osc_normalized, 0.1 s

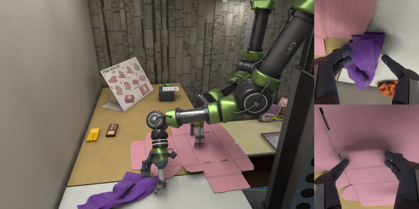R 405 -11 20, 8 3 -100, -25 97 1, 85, tips 0 -52 146, 12 49 147, -12 51 146. L 588 295 22, 28 20 -94, -56 83 0, 70, tips 0 44 144, 12 -43 145, -12 -43 145. Base. Camera 475 894 643, 11 -89 -43, -99 -11 -4

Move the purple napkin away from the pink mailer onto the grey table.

[0.000, 0.000, 0.000, 0.000, 0.000, 0.000, -0.37, 0.000, 0.000, 0.000, 0.000, 0.000, 0.000, 0.000, 0.000, 0.000, 0.003, 0.001, -0.010, 0.000, 0.000, 0.000, 0.07, 0.000, 0.000, 0.000, 0.000, 0.000, 0.000, 0.000, 0.000, 0.000, 0.000, 0.000, 0.000]
